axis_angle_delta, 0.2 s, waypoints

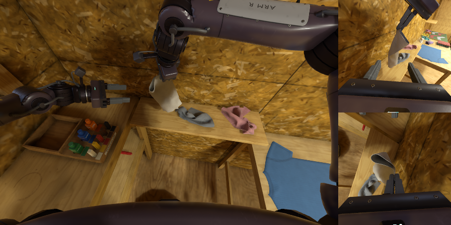R 579 31 1308, 47 17 -87, 82 29 50, 2. L 533 184 1254, 35 -89 -31, -93 -37 0, 70. Base. Head 0 52. Camera 132 3 1635, 62 0 -79, 0 -100 0

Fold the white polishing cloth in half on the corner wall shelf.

right position: 0.0 0.0 0.0; gripper: 0.0
left position: 0.0 0.0 0.0; rotation: 0.15 0.64 0.75 0.1
base: 0.0 0.0 0.0
head: -0.1 0.0
